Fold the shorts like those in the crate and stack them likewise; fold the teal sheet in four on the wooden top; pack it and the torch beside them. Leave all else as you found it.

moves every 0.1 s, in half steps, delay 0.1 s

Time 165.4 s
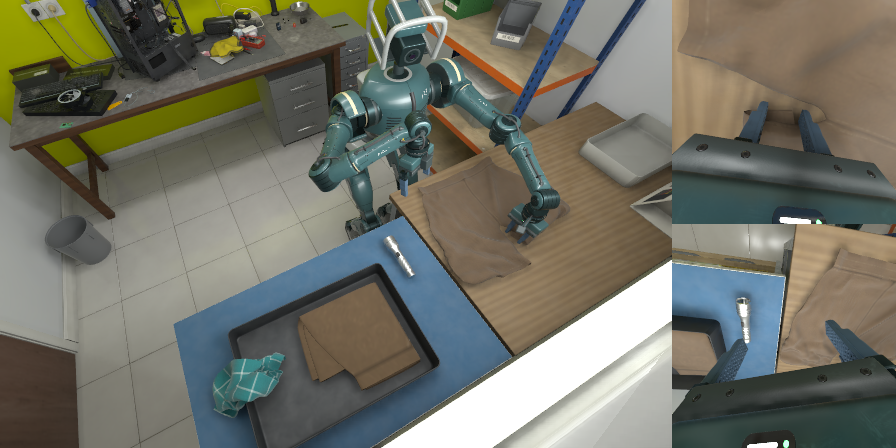C557 R554696414513599489569500573110e482680412 L650755396500600500447500585044e639693470

hold
L500506500500500500490
L500508500500500500490
L501508502502500501482
hold
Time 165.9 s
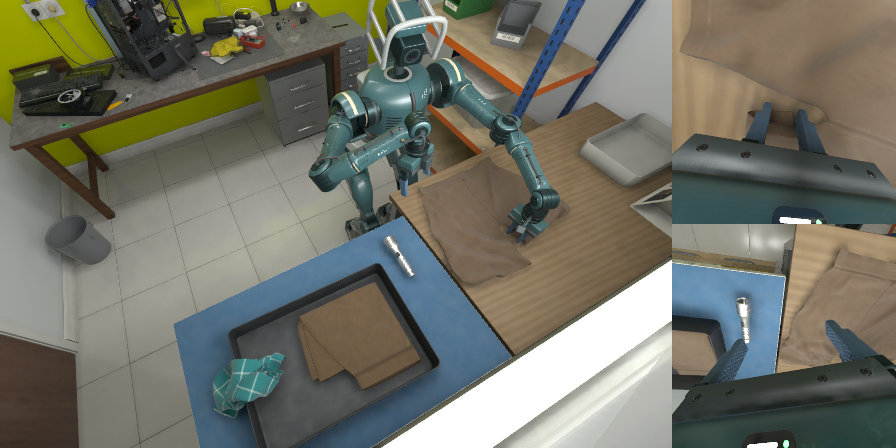C557 R554696414513599489569499573110e482680412 L650755395501600499447501585030e639693470

hold
L499508502501500502497
hold
L499508502502500499491
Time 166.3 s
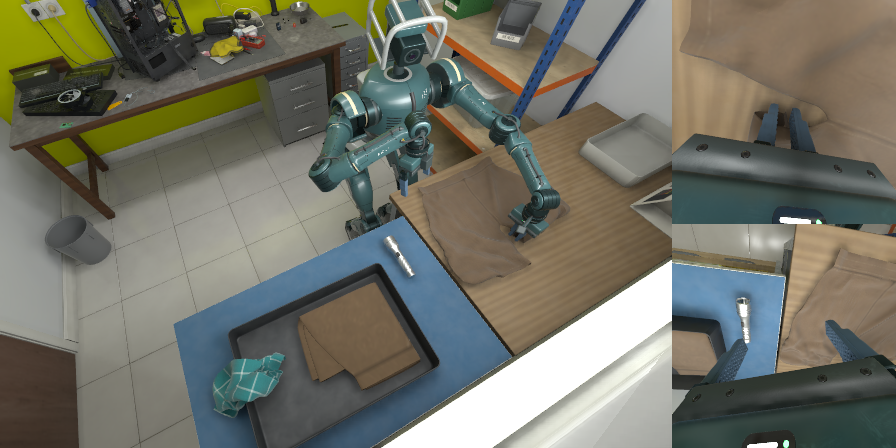C557 R554696414513599489569499573110e482680412 L650755395500600499447500585018e639693470

L499508502502500499491
hold
L499508502501500502495
hold
